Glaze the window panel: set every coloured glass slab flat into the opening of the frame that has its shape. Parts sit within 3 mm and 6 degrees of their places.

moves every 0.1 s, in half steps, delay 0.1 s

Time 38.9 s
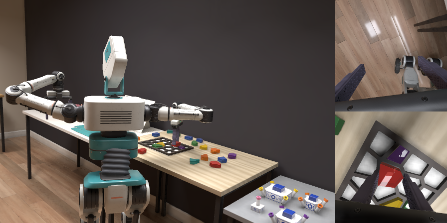C511 R524652754500600500464500407057e564585690 L333608713500600500587500549128e296564652

R499510502
R501510503
R502508501
R501510498
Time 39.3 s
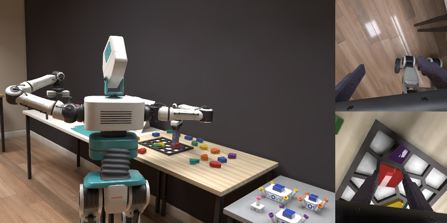C511 R524654755500600500464500407057e564585691 L333608713500600500587500549128e296564652

R500510500
R500510500
R500508500
hold
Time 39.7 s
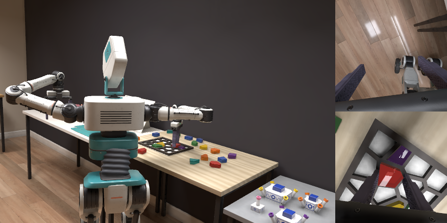C511 R524656755500600500464500407057e564585691 L333608713500600500587500549128e296564652

hold
hold
R500500500500500500511
hold
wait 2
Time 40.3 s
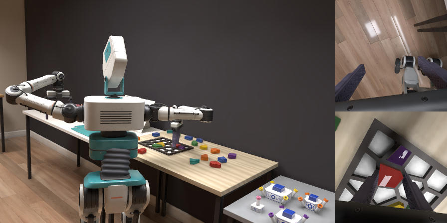C511 R524656755500600500464500407062e564585691 L333608713500600500587500549128e296564652

hold
hold
R500488500
R500468500
R503460503500498500500
